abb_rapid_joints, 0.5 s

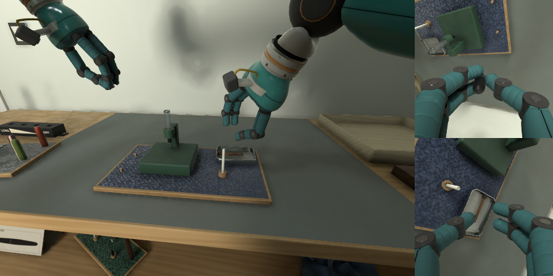R joints 69 34 -49 94 55 -73 29, 563 2 917, 40 37 -84, 70 47 54, 22, tips 0 -20 145, 12 19 147, -12 19 147. L joints 66 63 -32 77 -88 86 101, 583 297 1003, 21 -40 -89, 26 90 -35, 2, tips 0 9 145, 12 -9 146, -12 -10 147. Torso joints 473. Base. Head 8 25. Camera 199 13 1057, 90 13 -42, 14 -99 0
T_ROB_R: MoveAbsJ [69.1,33.9,-48.7,94.3,54.5,-73.4,29.0], vmax, fine, tool0;
T_ROB_R: g_MoveTo 22.4;
T_ROB_R: Set_thumb [0.0,-20.2,145.1];
T_ROB_R: Set_index [11.5,19.4,146.8];
T_ROB_R: Set_middle [-11.5,19.2,146.5];
T_ROB_L: MoveAbsJ [66.0,62.8,-31.5,77.3,-88.2,86.5,101.0], vmax, fine, tool0;
T_ROB_L: g_MoveTo 1.8;
T_ROB_L: Set_thumb [0.0,9.5,145.0];
T_ROB_L: Set_index [11.5,-8.8,146.3];
T_ROB_L: Set_middle [-11.5,-10.0,146.6];
Set_torso [472.6];
Set_base [0.0,0.0,0.0];
Set_head [8.0,24.9];

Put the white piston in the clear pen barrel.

T_ROB_R: MoveAbsJ [75.6,30.9,-60.2,98.6,46.7,-81.4,20.6], vmax, fine, tool0;
T_ROB_R: Set_thumb [0.0,-20.3,145.1];
T_ROB_R: Set_index [11.5,20.0,146.8];
T_ROB_R: Set_middle [-11.5,19.3,146.5];
T_ROB_L: g_MoveTo 0.0;
T_ROB_L: Set_thumb [0.0,4.5,143.0];
T_ROB_L: Set_index [11.5,-5.1,145.3];
T_ROB_L: Set_middle [-11.5,-5.2,144.4];
